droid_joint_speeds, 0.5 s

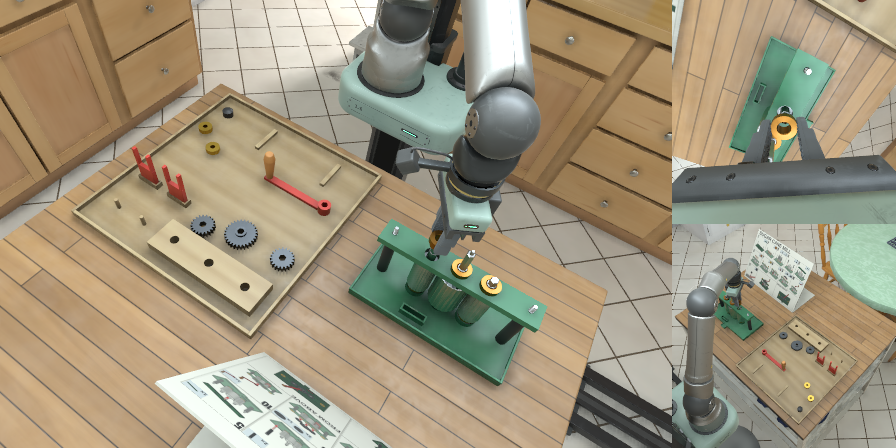R joints -28 28 9 91 -5 61 98, 492 308 181, 0 0 -100, -86 -50 0, 30. Torso joints 536. Base. Camera 924 331 718, -54 -25 -81, -54 84 10

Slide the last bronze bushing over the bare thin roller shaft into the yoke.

[0.00, 0.00, 0.00, 0.02, 0.00, -0.02, 0.00, 1.00, 0.000, 0.000, 0.000, 0.000]
